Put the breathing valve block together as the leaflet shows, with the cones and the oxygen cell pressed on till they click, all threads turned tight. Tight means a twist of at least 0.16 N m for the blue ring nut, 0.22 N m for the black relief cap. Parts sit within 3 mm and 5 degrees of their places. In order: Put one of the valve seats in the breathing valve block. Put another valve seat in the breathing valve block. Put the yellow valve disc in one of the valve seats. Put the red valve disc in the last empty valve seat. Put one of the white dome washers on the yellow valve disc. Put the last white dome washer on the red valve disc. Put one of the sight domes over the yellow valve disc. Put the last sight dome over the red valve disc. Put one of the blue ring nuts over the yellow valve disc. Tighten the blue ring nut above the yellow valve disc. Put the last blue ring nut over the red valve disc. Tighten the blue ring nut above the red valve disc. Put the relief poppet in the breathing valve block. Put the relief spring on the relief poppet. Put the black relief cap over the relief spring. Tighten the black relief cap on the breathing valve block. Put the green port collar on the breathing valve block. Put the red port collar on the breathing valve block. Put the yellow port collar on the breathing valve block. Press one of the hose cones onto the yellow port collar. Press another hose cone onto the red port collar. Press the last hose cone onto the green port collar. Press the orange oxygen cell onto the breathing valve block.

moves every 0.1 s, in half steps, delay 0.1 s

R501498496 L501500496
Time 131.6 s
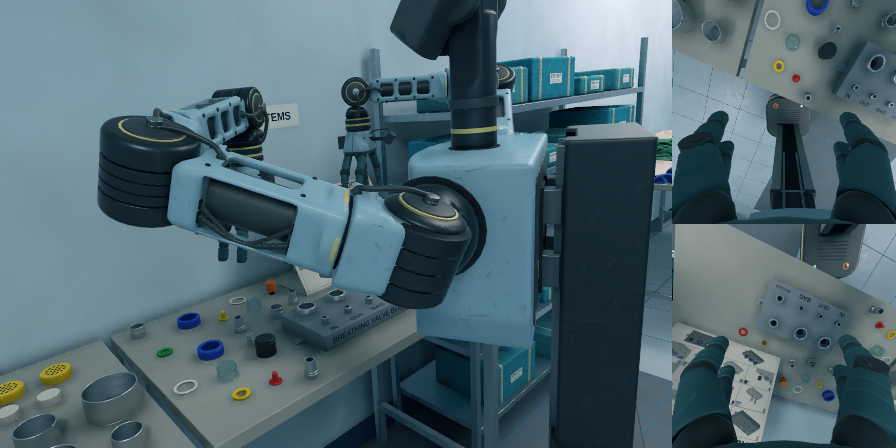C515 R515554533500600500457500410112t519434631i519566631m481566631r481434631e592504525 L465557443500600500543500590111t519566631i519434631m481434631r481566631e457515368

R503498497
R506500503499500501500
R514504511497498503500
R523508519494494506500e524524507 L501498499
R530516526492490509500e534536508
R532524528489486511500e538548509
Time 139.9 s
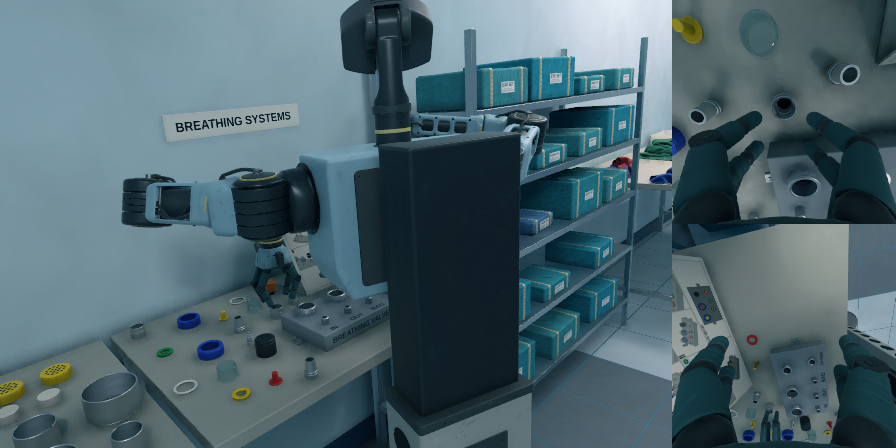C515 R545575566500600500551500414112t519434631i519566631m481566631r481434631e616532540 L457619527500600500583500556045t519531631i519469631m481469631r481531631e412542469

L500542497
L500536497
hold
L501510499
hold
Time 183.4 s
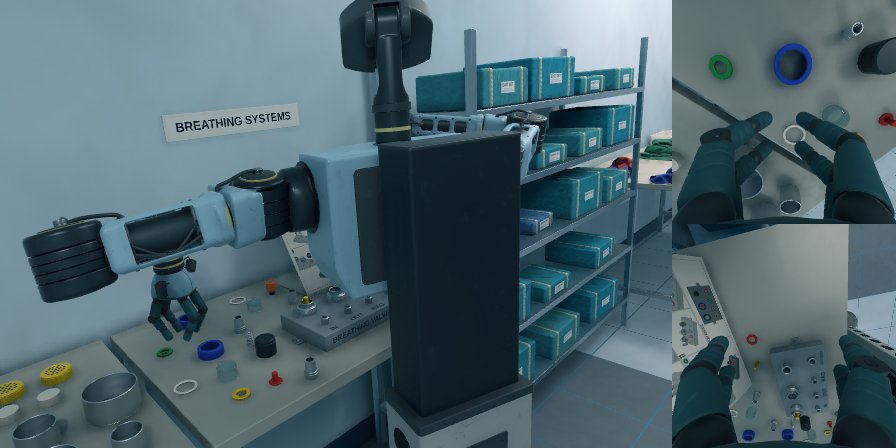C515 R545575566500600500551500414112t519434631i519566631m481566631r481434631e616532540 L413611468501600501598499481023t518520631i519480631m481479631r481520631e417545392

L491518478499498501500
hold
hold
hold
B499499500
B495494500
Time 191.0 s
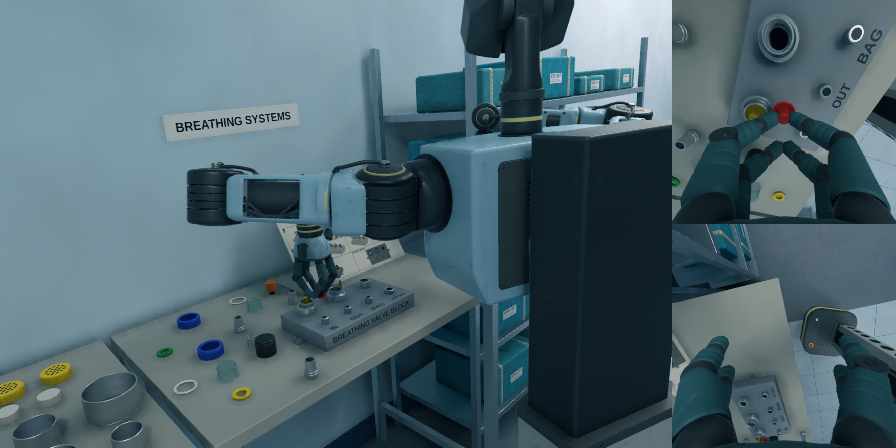C515 R595575549500600500550500413112t519434631i519566631m481566631r481434631e666531522 L485606510500600499586499449008t518512631i519487631m481493630r481505631e454535442

L538490590
L526500565503506500500
L513504532
L503504511503502500500
L500500500
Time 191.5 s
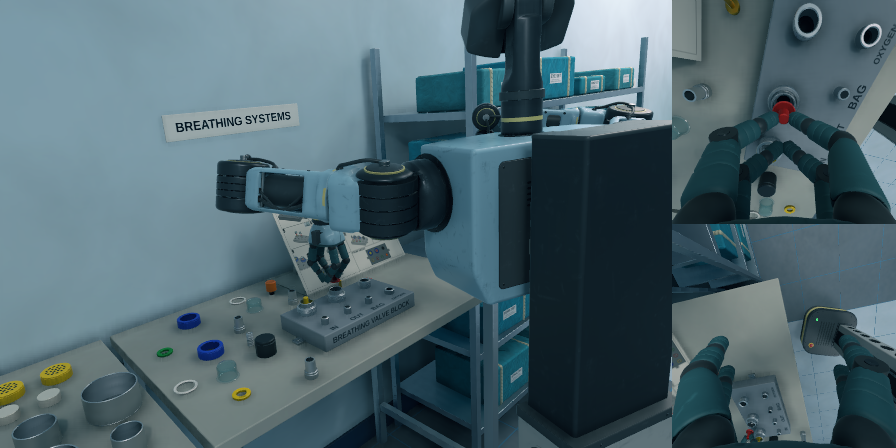C515 R595575549500600500550500413112t519434631i519566631m481566631r481434631e666531522 L491605524500600499584500445008t518512631i519487631m481493630r481505631e460535455

hold
hold
hold
L500508497
L500516497
L499524496
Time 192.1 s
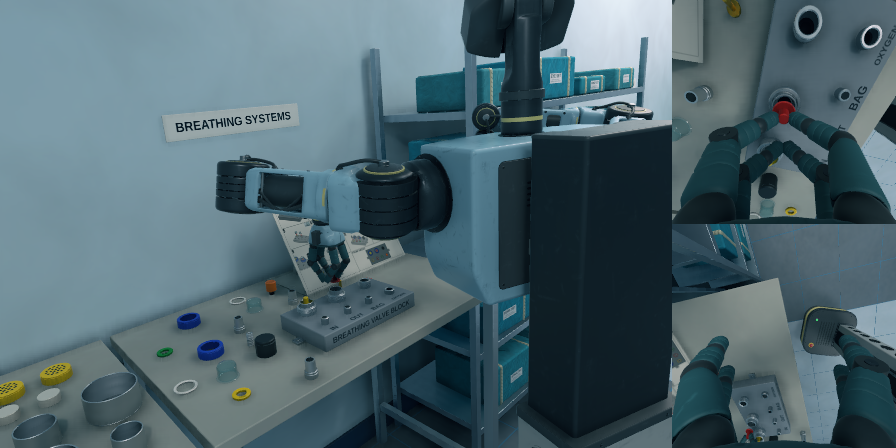C515 R595575549500600500550500413112t519434631i519566631m481566631r481434631e666531522 L491606524500600500583500445008t518512631i519487631m481493630r481505631e460536455

L500526497
L500526497
L500524497
L499520499
L500516497
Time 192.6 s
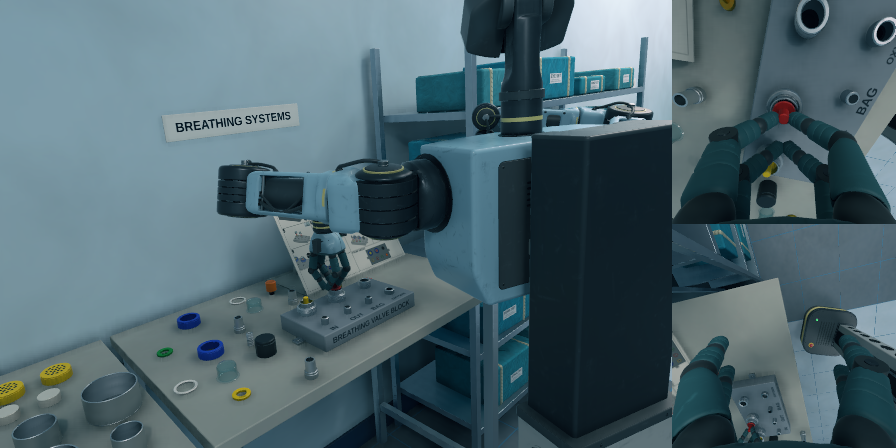C515 R595575549500600500550500413112t519434631i519566631m481566631r481434631e666531522 L491611524500600500583500445008t518512631i519487631m481493630r481505631e461538455

hold
hold
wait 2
Lt500498499i500503499m500503499r500497499
Lt500501500i500501500m500499500r500499500
Lt500502500i500498500m500498500r500502500
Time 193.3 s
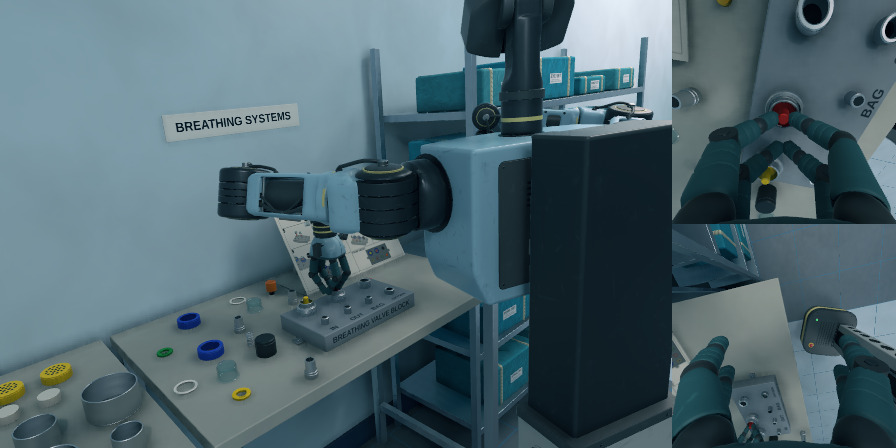C515 R595575549500600500550500413112t519434631i519566631m481566631r481434631e666531522 L491613524500600500583500445009t518513631i519487631m481492631r481506631e461538456

Lt500504500i500495500m500496500r500504500
Lt500506500i500493500m500493500r500511500
Lt500506500i500493500m500493500
Lt500502500i500496500
Lt500499500i500501500m500497500
L500494497
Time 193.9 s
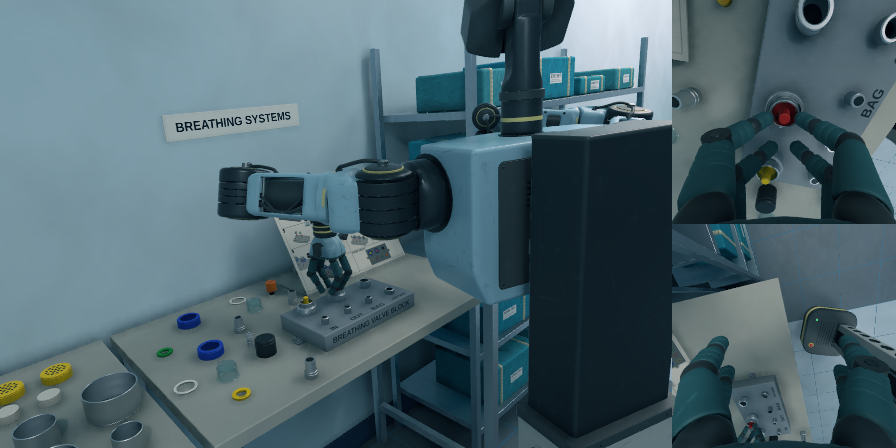C515 R595575549500600500550500413112t519434631i519566631m481566631r481434631e666531522 L491613524500600500583500445021t518518631i519480631m481484631r481516631e461538456

L500482497m500499500
L500462497
L501440499
L501436499e501470499
L501450499
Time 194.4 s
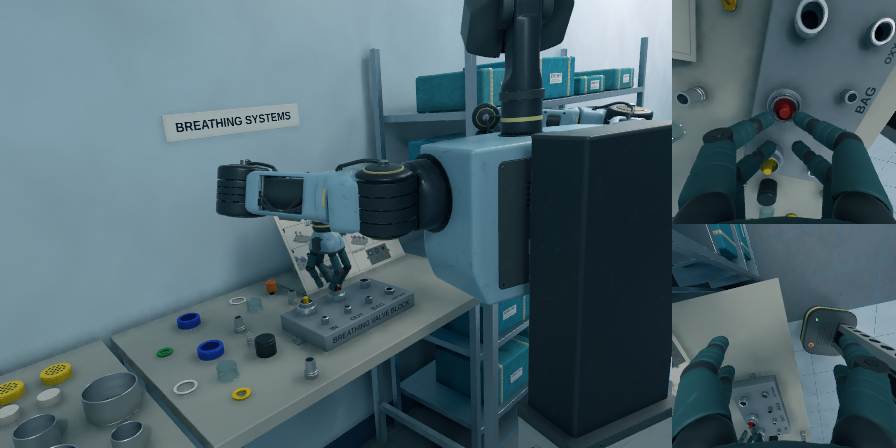C515 R595575549500600500550500413112t519434631i519566631m481566631r481434631e666532522 L491607524500600500583500445018t518517631i519483631m481483631r481517631e460535454

L500474497
L500490497
hold
hold
Lm500499500
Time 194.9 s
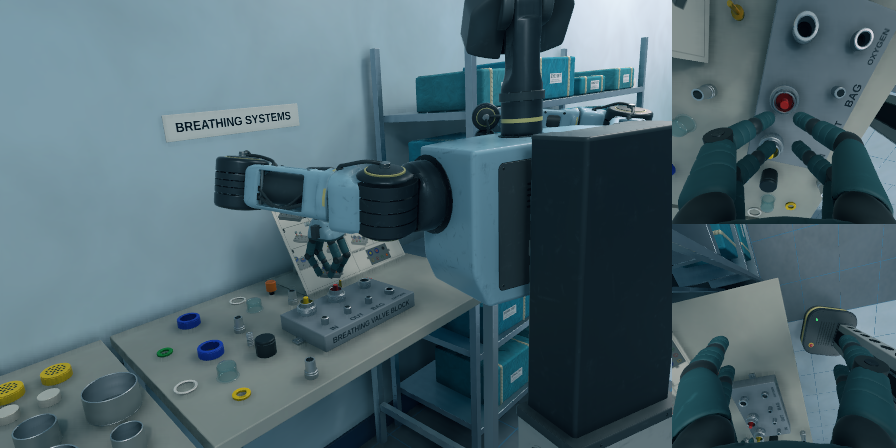C515 R595575549500600500550500413112t519434631i519566631m481566631r481434631e666532522 L491602524500600500583500445018t518517631i519483631m481483631r481517631e460533454

Lt500507502i500493502m500493502r500507502
Lt500523504i500477504m500477504r500523504
Lt500539502i500461502m500461502r500539502
Lt500540498i500458498m500458498r500542498
Lt500529496i500469496m500469496r500531496
hold
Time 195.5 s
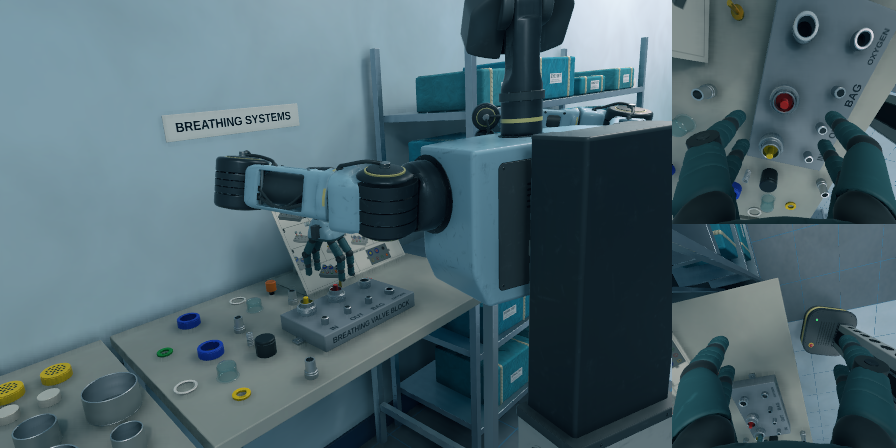C515 R595575549500600500550500413112t519434631i519566631m481566631r481434631e666532522 L491602524500600500583500445103t518561632i519441633m481441633r481558633e460533454

Lr500508498
hold
L497500497t500494500i500506500m500506500r500495500
L486502486t500488500i500512500m500512500r500488500
L471506472t500488500i500512500m500512500
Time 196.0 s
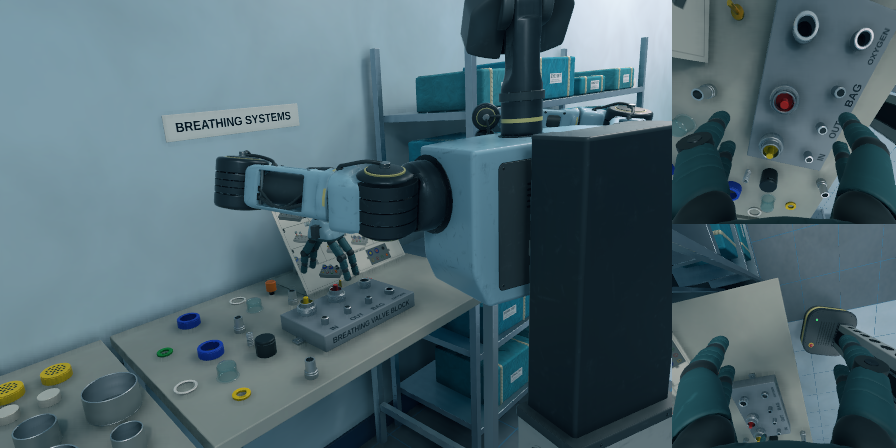C515 R595575549500600500550500413112t519434631i519566631m481566631r481434631e666532522 L490602523500600500583500445104t518560631i519440631m481440631r481561632e460533454

L445512447500498500500t500488500i500511500m500511500r500490500
L422518425t500488500i500511500m500511500r500490500
L407522410500496500500t500488495i500511496m500511495r500490499
L402524405500494500500t500488488i500511491m500511490r500490495
L402524405t500484482i500514485m500515484r500490489
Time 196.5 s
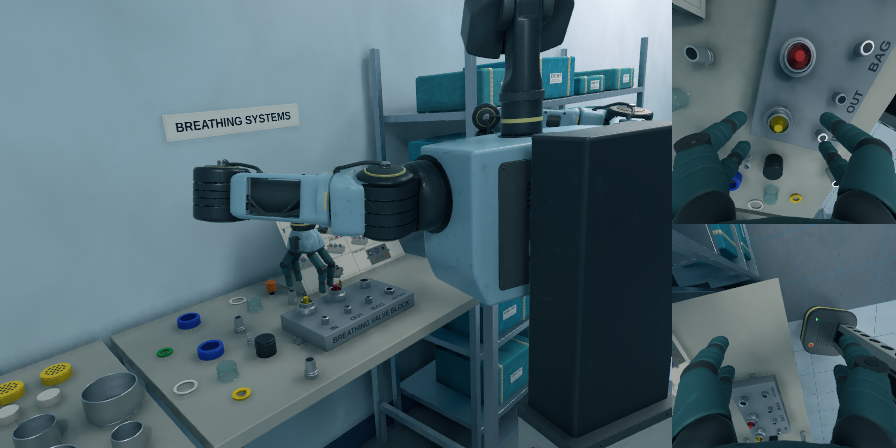C515 R595575549500600500550500413112t519434631i519566631m481566631r481434631e666532522 L477605511500600501584500446071t518543629i519455630m481455630r481547631e454535441

L402524405499494501500t500487486i500515484m500515485r500483482
L401524407499494501500t500495494i500505493m500506493
L401524407499494501500t500498497i500506494m500505494r500495493
L404524407497494500500t500500499i500501498m500500499r500498497
L404524407497494500500t500497499i500504499m500504499r500500502
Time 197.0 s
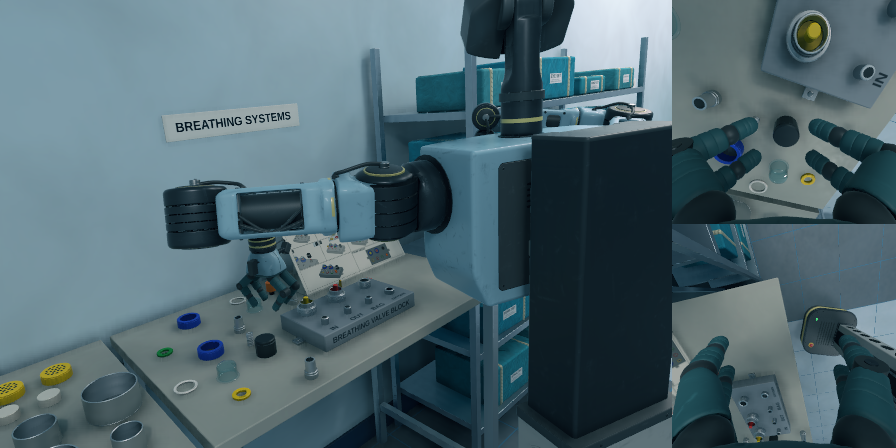C515 R595575549500600500550500413112t519434631i519566631m481566631r481434631e666532522 L454611490500600501587500450043t519529613i519470615m481470614r481531615e451540415

L404522407499494501500t500499500i500502498m500502499r500497498
L401522407499494501500t500498499i500503499m500503499r500497499
L402522405500494500500t500498499i500503499m500503498r500496498
L402524405500494500500i500503499m500503499
L404524407499494501500t500501500i500499499m500499499r500500498
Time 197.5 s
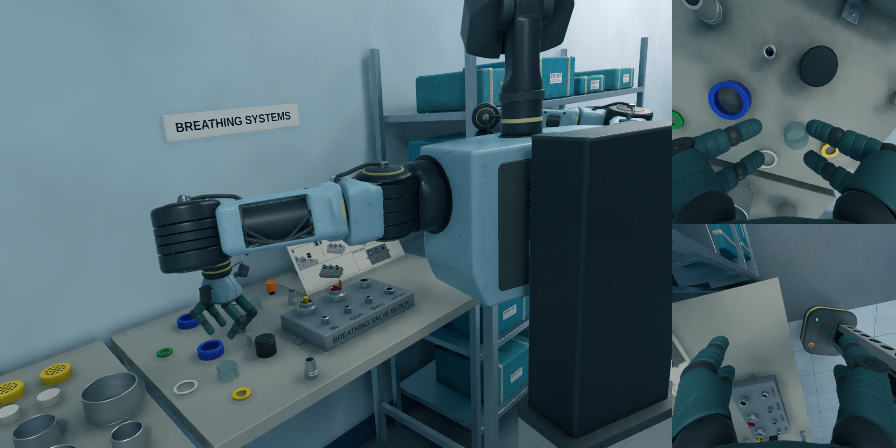C515 R595575549500600500550500413112t519434631i519566631m481566631r481434631e666532522 L433616471501600501589499454036t519526612i519473613m481474613r481527614e454542399

L407522410
L424518426500496503500
L445512447r500501500
L471506472
hold
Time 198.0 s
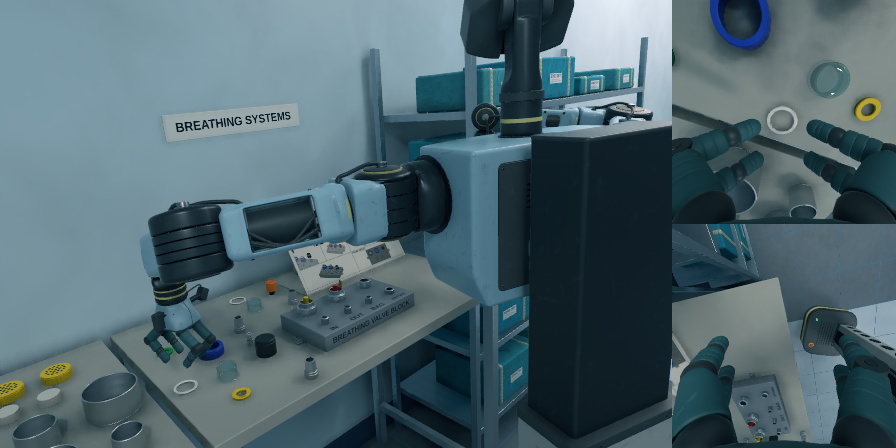C515 R595575549500600500550500413112t519434631i519566631m481566631r481434631e665532522 L417620457500600501590500456039t519528612i519472613m481472612r481528612e456542394

L500498497
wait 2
L501498499
L501500499
L503508500
L504520501
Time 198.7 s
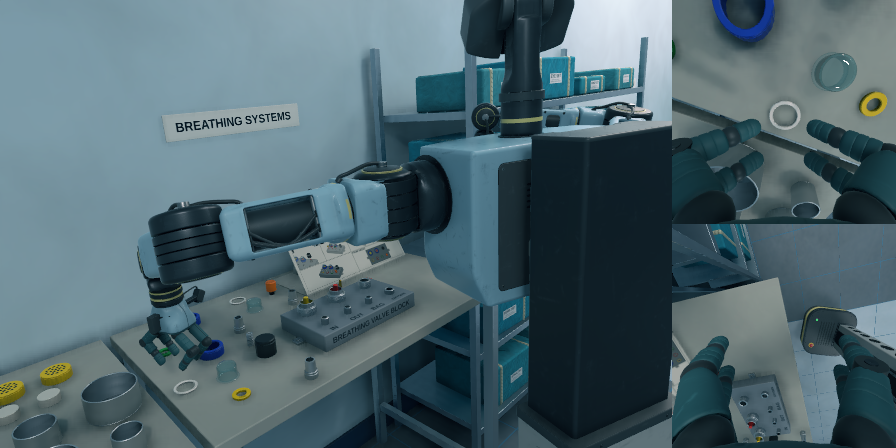C515 R595575549500600500550500413112t519434631i519566631m481566631r481434631e665532522 L417620456500600500590500456039t519528612i519472613m481472612r481528613e456542394

L504534501
L503546500
L501554499
L503556500
L503548497
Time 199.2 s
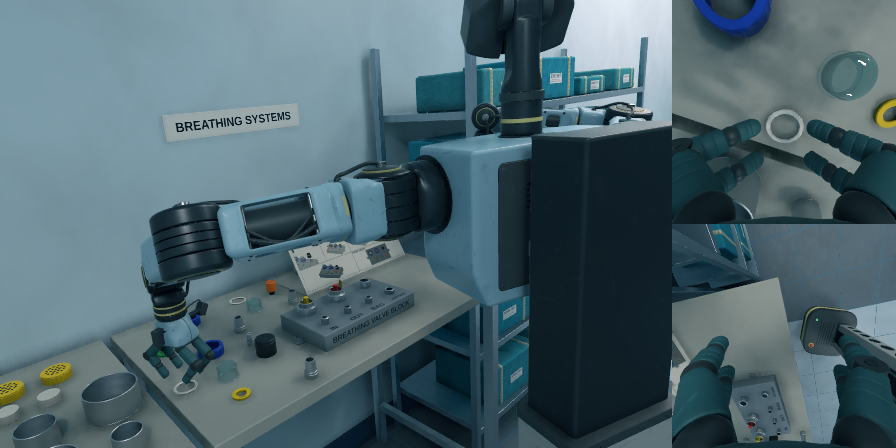C515 R595575549500600500550500413112t519434631i519566631m481566631r481434631e665532522 L417630457500600500590500456039t519528612i519472613m481472612r481528613e454543397

L503536500t500497497i500503497m500503497r500497497
L503524497t500491497i500509497m500509497r500491497
L503516500i500509497m500509497r500491497
Lt500498499i500504498m500504498r500496498
Lt500491495i500513492m500513492r500487492
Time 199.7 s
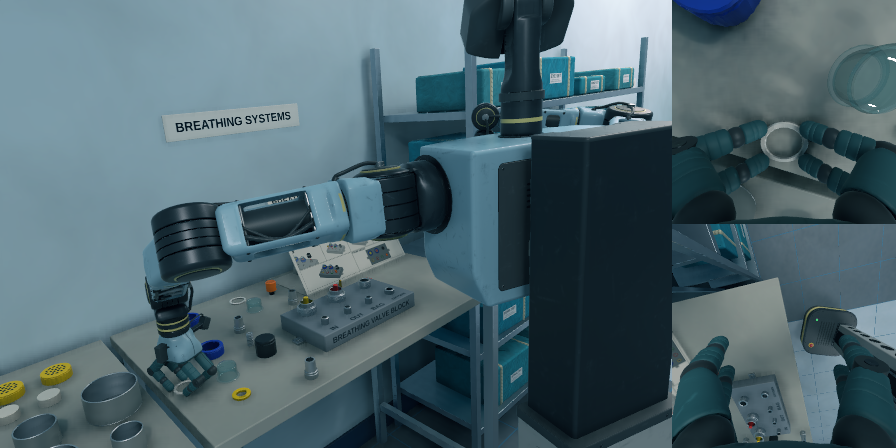C515 R595575549500600500550500413112t519434631i519566631m481566631r481434631e665532522 L417636457500600500590500456025t519520609i519479609m481479609r481521609e454543400

Lt500494496i500509494m500510494r500491494
Lt500495498i500506497m500507497r500494497
Lt500496498m500507497r500494497
Li500506496m500508496
Lt500495497i500507496r500493496
Lt500494497i500508495m500509495r500492495
L501490499m500510495
L501474499500502500500t500494496i500509494m500511494r500491494
L507446504500506500500t500493496i500510494r500490494
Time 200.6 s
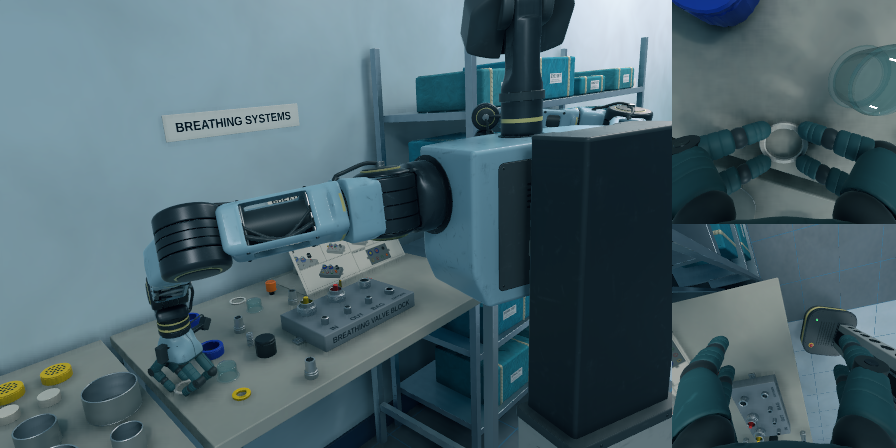C515 R595575549500600500550500413112t519434631i519566631m481566631r481434631e665532522 L417635457500600500590500456022t519519608i519481608m481480608r481519608e454543399

L516414512500514500500m500512493
L530396526500522500500t500492495i500511493r500489493
L549396542500530500500
L566412558499534499500m500513492r500488492
L578432572499538499500t500494497i500508495m500510495r500492495
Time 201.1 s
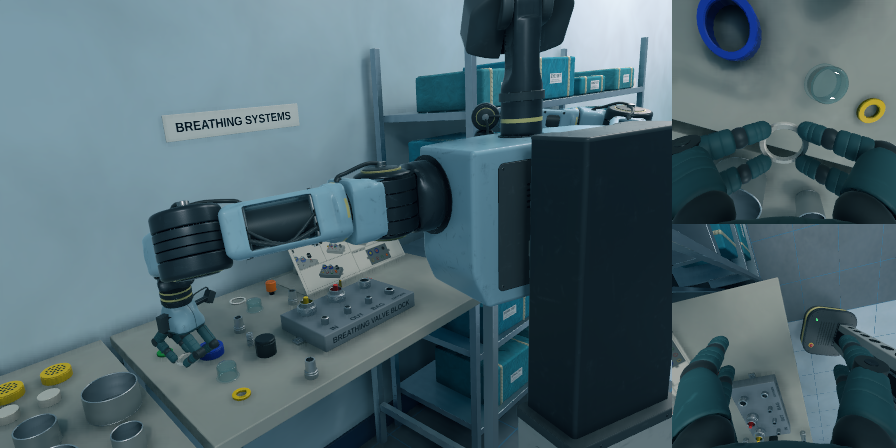C515 R595575549500600500550500413112t519434631i519566631m481566631r481434631e665532522 L423618462499600501583501444021t519519608i519481608m481480608r481519608e455542395

L588452582499542499500t500496499i500505497m500506497r500495497
L592468586500544500500t500498500i500502499m500504499r500498499
L596480588500546500500m500504498
L596490588500546500500t500498499i500503498r500497498
Re497500500 L598498589501546499500e486494584
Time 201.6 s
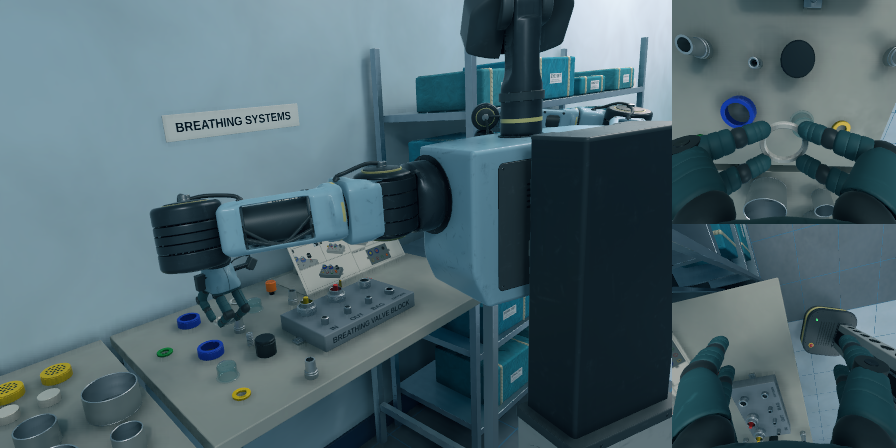C515 R595575549500600500550500413112t519434631i519566631m481566631r481434631e665532522 L441609479499600500562500422022t519519609i519481609m481480609r481520609e452541406

L596502590501544499500t500496498i500505497m500506497r500495497
L595502589501542499500r500494497
L595502589500540500500t500496497i500506496m500508496r500494496
L596502588500536500500t500495497i500507496m500508495r500493496
L596502588501534499500m500509495
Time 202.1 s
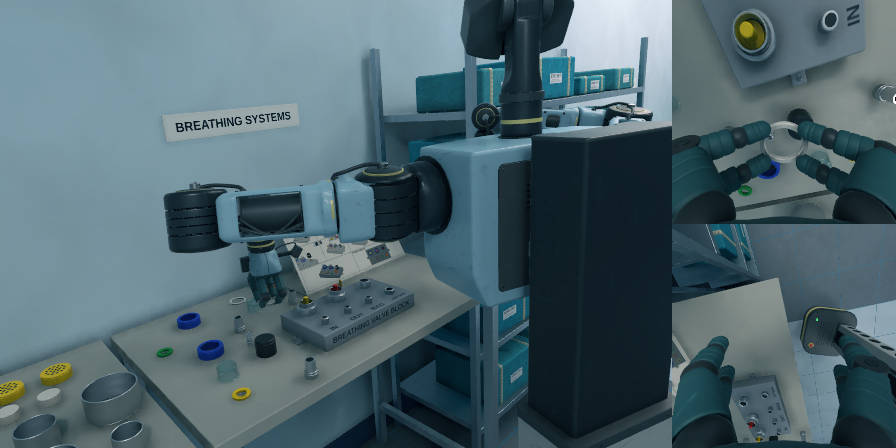C515 R595575549500600500550500413112t519434631i519566631m481566631r481434631e665532522 L461610498499600500535500406022t519519608i519481608m481480609r481519609e451540426

L586502578501526499500i500508495r500492495
L566500558501518499500t500494497m500510494r500491495
L543500536501510499500t500494496i500509494r500491494
Lt500493496i500510494m500511493r500490494
hold
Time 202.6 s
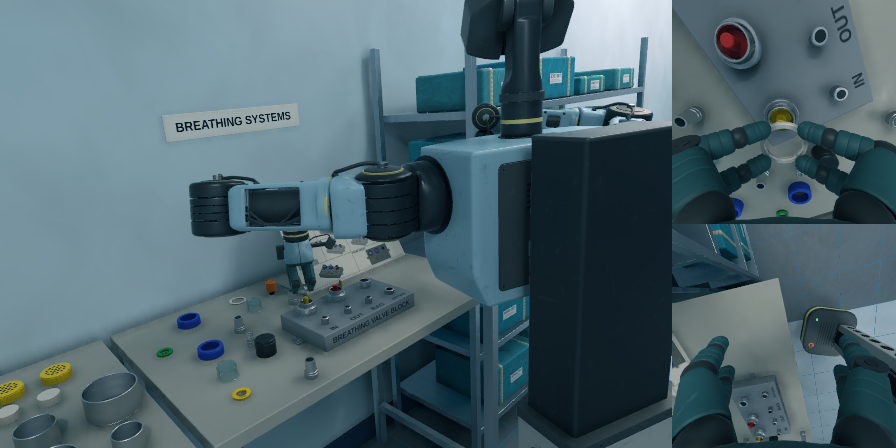C515 R595575549500600500550500413112t519434631i519566631m481566631r481434631e666532522 L476610512500600499520500402021t519519608i519481608m481480609r481519608e453541440

hold
Lt500496498i500506496m500508496r500494496
Lt500498499i500503498m500504498r500497498
L501502499
L501508499
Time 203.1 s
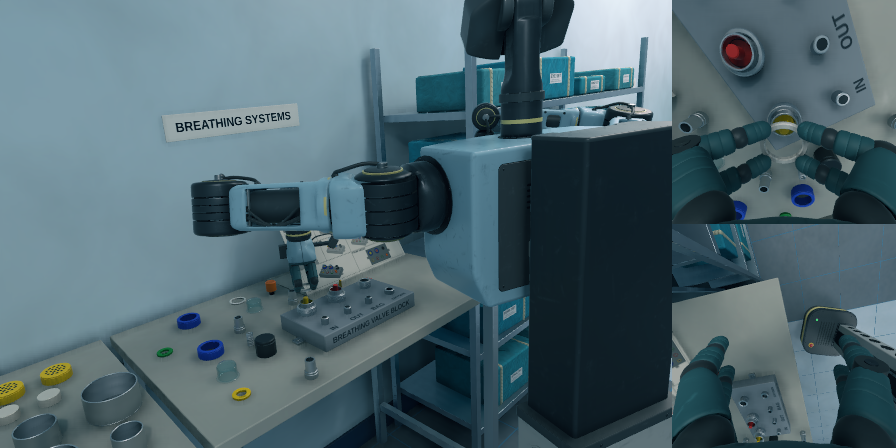C515 R595575549500600500550500413112t519434631i519566631m481566631r481434631e666532522 L476610512500600500520500402021t519519608i519481608m481480609r481519608e453541440

L500518497
L500524497t500497499m500506497r500496498
L500528497i500505497r500495497
L501528499t500496498i500506497m500507496r500494497
L500528497i500506496m500508495r500494496
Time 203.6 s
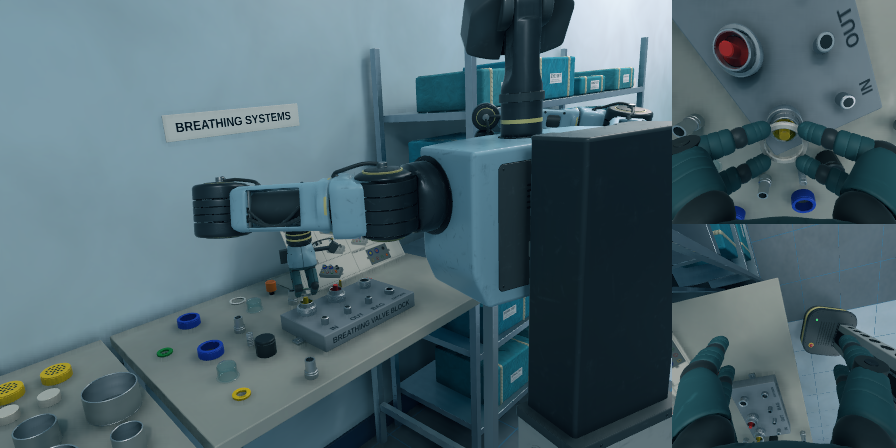C515 R595575549500600500550500413112t519434631i519566631m481566631r481434631e666532522 L476615512500600500520500402022t519519608i519481609m481480609r481519608e454542440

L501528499t500495497i500507496m500509495r500493496
L500526497i500508495
L500522497t500494497m500510494r500492495
L500516497
Lt500494496i500509494m500511493r500490494
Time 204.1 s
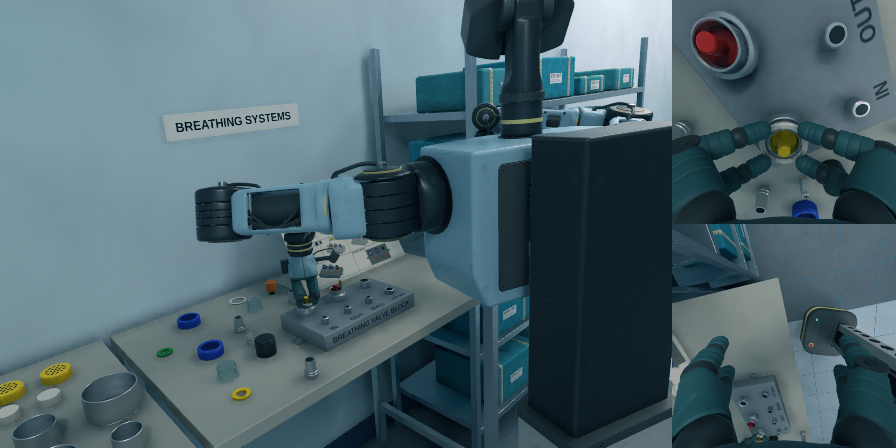C515 R595575549500600500550500413112t519434631i519566631m481566631r481434631e666532522 L476620512500600500520500402021t519519608i519481608m481480609r481519608e454544441

L501504499
Lt500493496i500511493m500512493r500489493
Lt500494497i500508495m500510494r500492495
Lt500497498i500505497m500507496r500495497
Lt500499500i500502499m500504498r500498499
Li500501499m500503499r500499499
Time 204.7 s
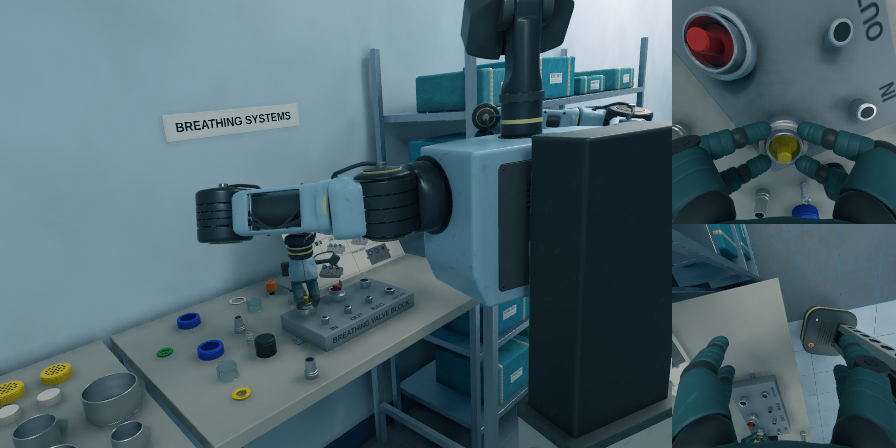C515 R595575549500600500550500413112t519434631i519566631m481566631r481434631e666532522 L476621512500600500520500402021t519519608i519481608m481480609r481519608e454545441

Lt500503502i500497501m500499501r500502501
Lt500507503i500493503m500494503r500507503
Lt500508504i500491504m500492504r500508504
Lt500508504m500491504r500508504
Lt500504502m500495502
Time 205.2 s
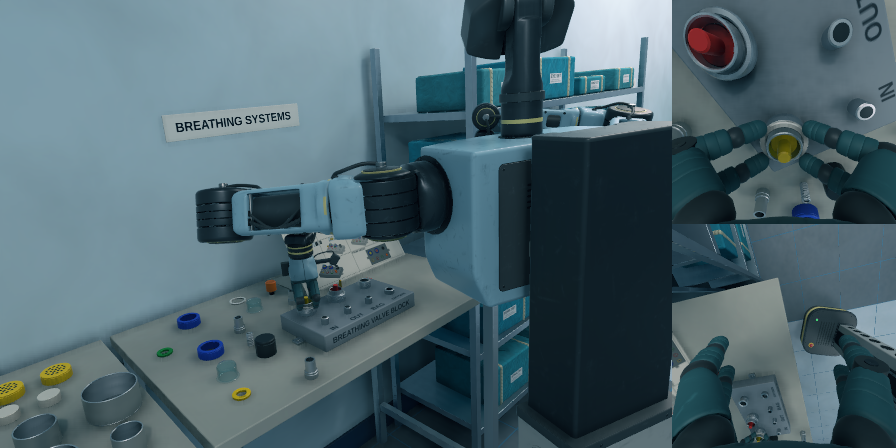C515 R595575549500600500550500413112t519434631i519566631m481566631r481434631e666532522 L476621512500600500520500402035t519526612i519475611m481475612r481525611e454545441

Lt500501500r500502501
hold
L501490499
L501474499
L501444499e497476494
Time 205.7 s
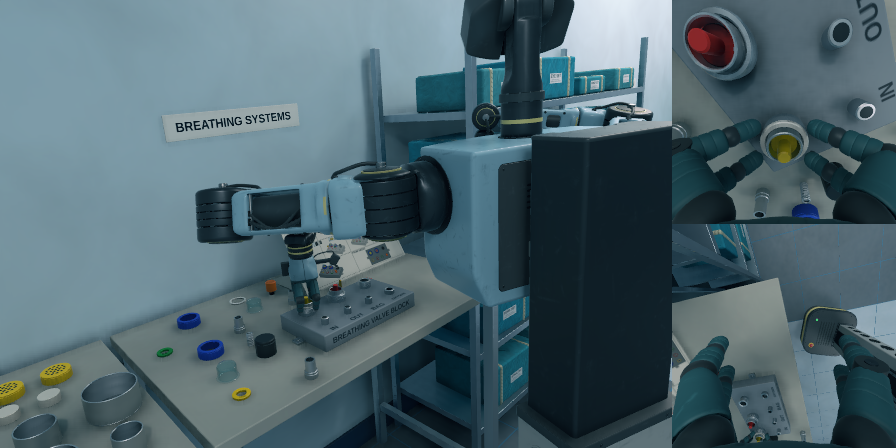C515 R595575549500600500550500413112t519434631i519566631m481566631r481434631e666532522 L476620512500600500520500402040t519528613i519472612m481471613r481528613e454544441

L500412497e496466493
L500386497e497458489
L501376499e498460493
L501394499e500466494
L501432499
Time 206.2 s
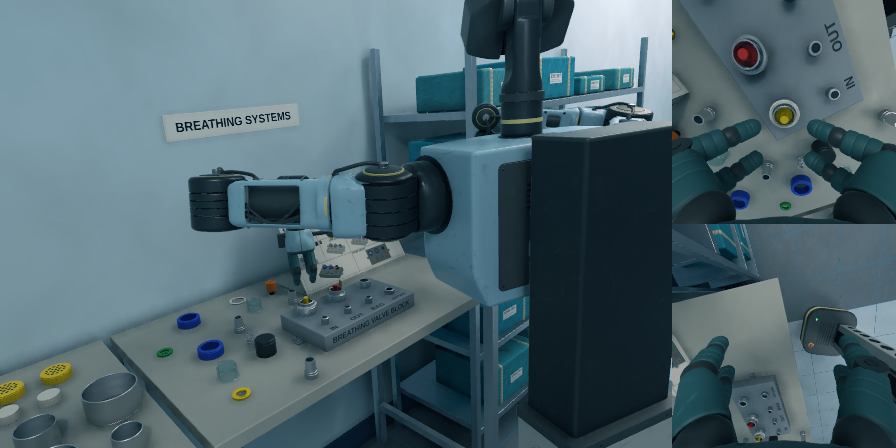C515 R595575549500600500550500413112t519434631i519566631m481566631r481434631e666532522 L476599512500600501520501402040t519528612i519472612m481471613r481528613e453536438

hold
hold
hold
hold
B501500499
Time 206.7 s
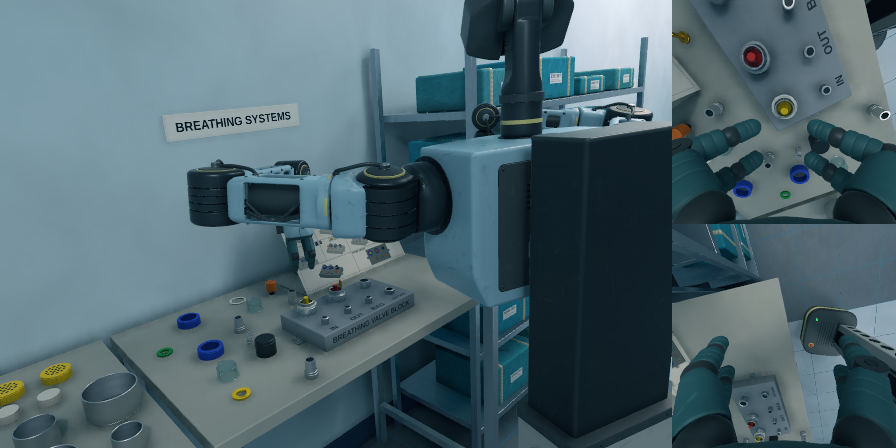C515 R595575549500600500550500413112t519434631i519566631m481566631r481434631e666532522 L476595512500600500520500402040t519528612i519472612m481471613r481528613e453535438

B507503491
B519509477
B532514461
B543518450
B548519444
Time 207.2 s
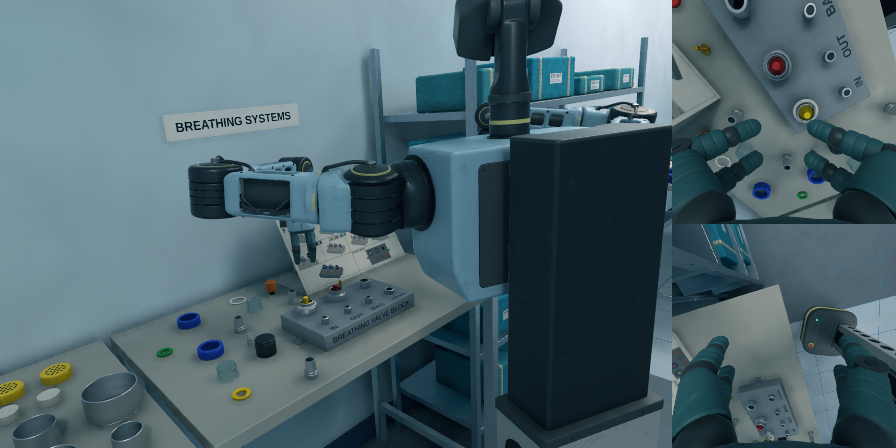C515 R598575556500600500541500409112t519434631i519566631m481566631r481434631e665532522 L476595530500600500510500401040t519528612i519472612m481471613r481528613e446535460

B547519444
B541517451
B531513463
L505492489501500501500 B518508479
hold
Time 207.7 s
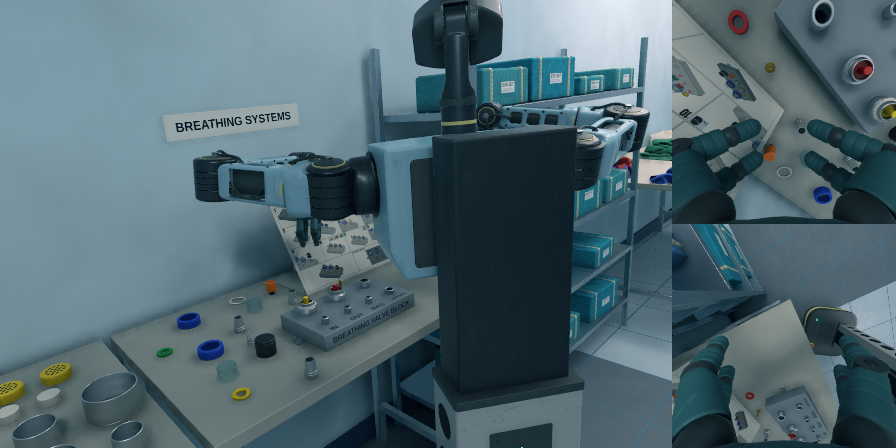C515 R603575568500600500527500404112t519434631i519566631m481566631r481434631e666532522 L479596561500600500495500400040t519528612i519472612m481471613r481528613e439535494

hold
hold
hold
hold
hold
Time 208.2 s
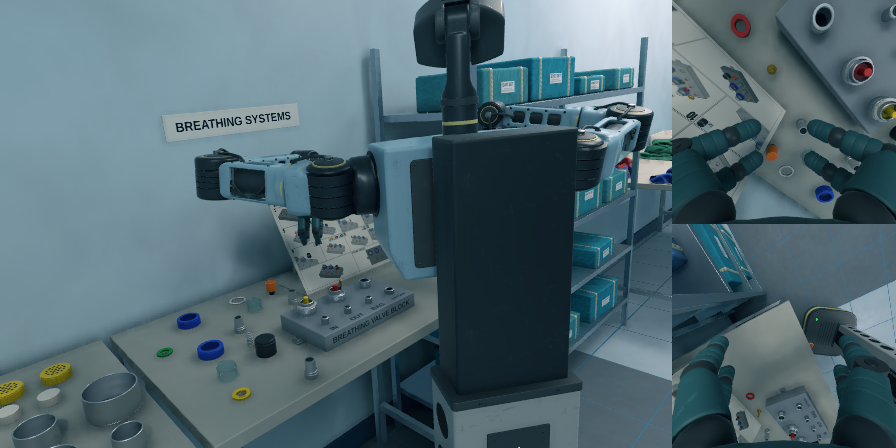C515 R604575567500600500527500404112t519434631i519566631m481566631r481434631e665532523 L479595560500600500495500400040t519528612i519472612m481471613r481528613e439535494

hold
hold
hold
hold
hold
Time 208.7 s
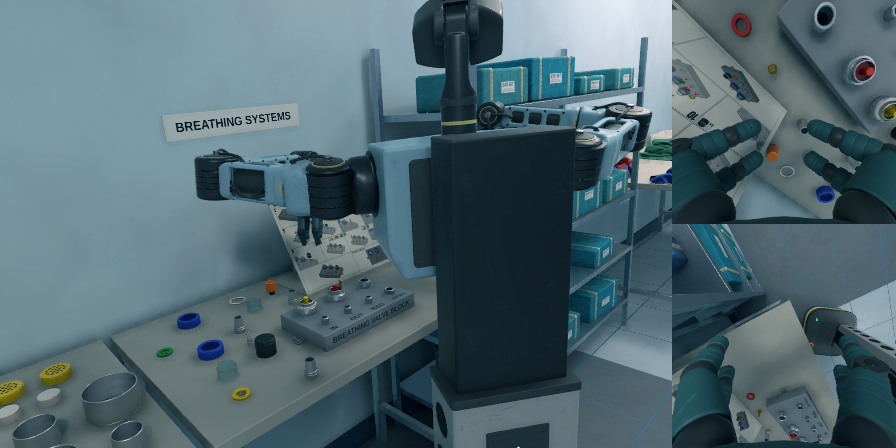C515 R604575567500600500527500404112t519434631i519566631m481566631r481434631e665532523 L479595560500600500495500400040t519528612i519472612m481471613r481528613e439535494

L499482499500494500500
L494460497500488500500
L477426498500472500500
L453408496500458500500
L419420497500444500500
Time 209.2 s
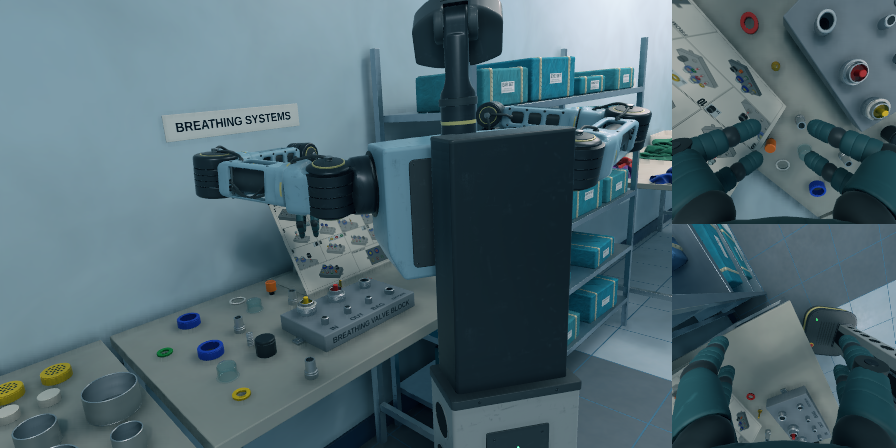C515 R604575567500600500527500404112t519434631i519566631m481566631r481434631e665532523 L476586560500600500508500400040t519528612i519472612m481471613r481528613e438533493

L391450497500434500500
L374490498500426500500
L367518499500422500500
L368542498499418501500
L374558498499416501500e491514480
